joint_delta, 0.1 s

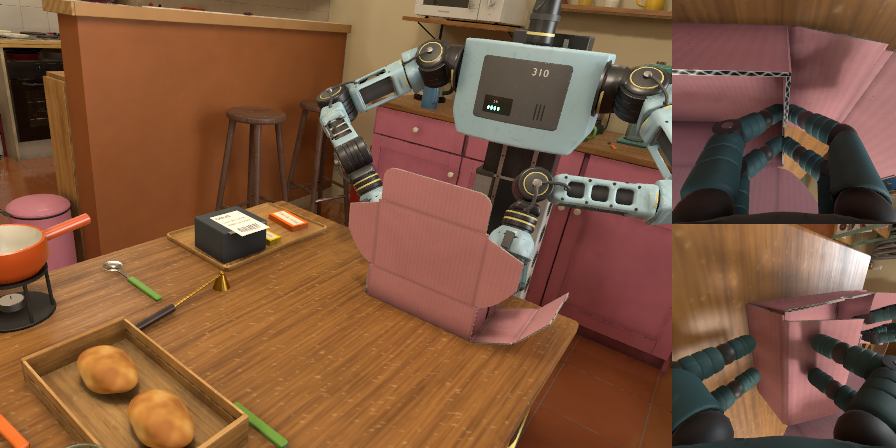R joints 36 55 -59 107 89 -56 -53, 416 -108 74, 2 63 -77, 4 77 63, 46, tips 18 -31 115, 19 31 115, -19 31 115, -19 -31 116. L joints 47 42 -77 116 30 -80 -19, 457 116 64, 44 -1 -90, 4 100 1, 0, tips 19 7 129, 19 -5 130, -19 -6 129, -19 3 127. Torso joints 692. Base. Camera 1305 266 521, -79 -47 -39, -55 83 10

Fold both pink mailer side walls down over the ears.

R561424443484369418624479t500511495i500484493m500484493r500516493 L499492498476509509491501t500475483i500539467m500538469r500466472 T499 B500500500
